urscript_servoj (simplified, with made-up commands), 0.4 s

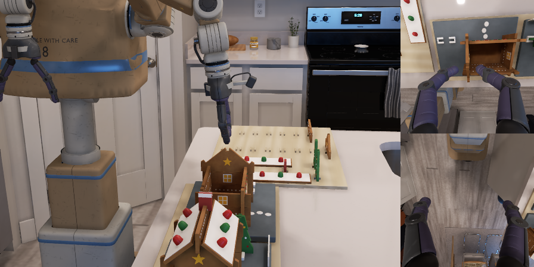R joints 126 -13 -106 79 -73 39 93, 347 7 290, 0 0 -100, 0 100 0, 126, tips 0 -74 146, 0 74 147. L joints 119 -5 116 102 53 23 -11, 351 510 204, -2 13 -99, 100 0 -2, 31, tips 0 24 146, 0 -23 146. Torso joints 651. Base. Camera 1588 616 604, -94 -13 -30, -13 99 -2
right: servoj([2.2075, -0.2262, -1.8415, 1.3751, -1.2788, 0.6844, 1.6169])
right: rq_move(0)
right: set_thumb([0.000, -0.074, 0.146])
right: set_index([0.000, 0.074, 0.147])
left: servoj([2.0776, -0.0795, 2.0236, 1.7871, 0.9185, 0.4029, -0.1864])
left: rq_move(193)
left: set_thumb([0.000, 0.024, 0.146])
left: set_index([0.000, -0.023, 0.146])
set_torso([0.651])
set_base([0.000, 0.000, 0.0000])

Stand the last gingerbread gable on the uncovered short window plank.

right: servoj([2.2081, -0.2302, -1.8421, 1.3709, -1.2791, 0.6862, 1.6166])
left: servoj([2.0792, -0.1018, 2.0288, 1.8068, 0.9195, 0.3971, -0.1788])
left: set_index([0.000, -0.024, 0.147])
set_base([0.000, 0.007, 0.0000])
